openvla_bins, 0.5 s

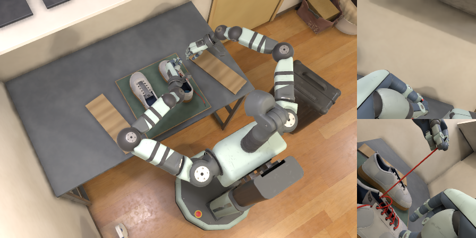R 61 -302 1526, -33 44 83, -90 12 -42, 9, tips 13 24 105, 13 54 105, 5 37 63, -8 34 56. L 6 -269 1394, 51 -62 60, 82 57 -11, 0, tips 11 -36 105, 15 -42 105, 5 -38 54, -8 -35 48. Base. Camera 2260, 6 -35 -94

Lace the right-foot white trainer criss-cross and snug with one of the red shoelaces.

128 128 128 128 128 128 29 128 128 128 128 128 128 128 128 128 128 128 128 128 117 95 132 135 119 0 128 128 128 128 128 128 128 128 128 128 128 128 128 128 128
